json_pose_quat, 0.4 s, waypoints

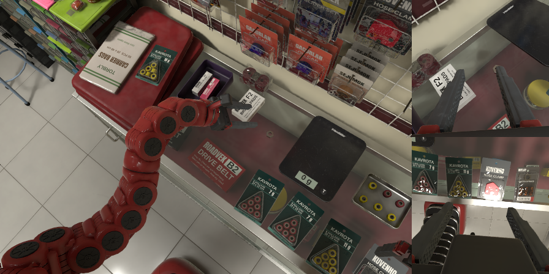R 621 -350 254, 0 0 -100, 0 -100 0, 80. L 768 102 109, 61 -44 -66, -62 -79 -5, 46. Camera 454 -119 940, 21 31 -92, 61 -78 -13
{"right": {"position": [0.621, -0.350, 0.254], "rotation": [0.000, -1.000, 0.001, 0.001], "gripper": 0.080}, "left": {"position": [0.768, 0.102, 0.109], "rotation": [0.114, 0.856, -0.307, 0.399], "gripper": 0.046}}

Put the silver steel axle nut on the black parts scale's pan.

{"right": {"position": [0.621, -0.351, 0.254]}, "left": {"position": [0.780, 0.046, 0.061], "rotation": [0.086, 0.884, -0.184, 0.421]}}
